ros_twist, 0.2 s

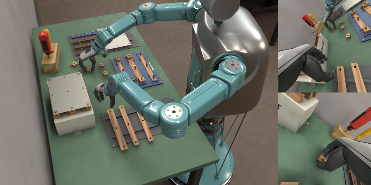R 671 -195 13, 0 0 -100, 100 0 0, 19, tips 15 28 125, 21 63 126, 4 61 126. L 554 135 90, 0 0 -100, -74 68 0, 47, tips 15 -16 125, 21 -77 126, 4 -78 125. Base. Camera 447 1015 1016, -3 -71 -70, -100 4 0

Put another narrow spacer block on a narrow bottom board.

right_twist: {linear: {x: -0.010, y: 0.001, z: 0.035}, angular: {x: 0.00, y: 0.00, z: 0.00}}
right_gripper: {position: 0.003}
right_thumb: {thumb_x: 0.003, thumb_y: 0.053, thumb_z: -0.013}
right_index: {index_x: -0.005, index_y: -0.028, index_z: -0.005}
right_middle: {middle_x: 0.000, middle_y: -0.009, middle_z: -0.003}
left_twist: {linear: {x: 0.001, y: 0.000, z: 0.002}, angular: {x: 0.00, y: 0.00, z: 0.00}}
left_gripper: {position: 0.047}
left_thumb: {thumb_x: 0.000, thumb_y: 0.000, thumb_z: 0.000}
left_index: {index_x: 0.000, index_y: 0.000, index_z: 0.000}
left_middle: {middle_x: 0.000, middle_y: 0.000, middle_z: 0.000}
cmd_vel: {linear: {x: 0.000, y: 0.000}, angular: {z: 0.00}}
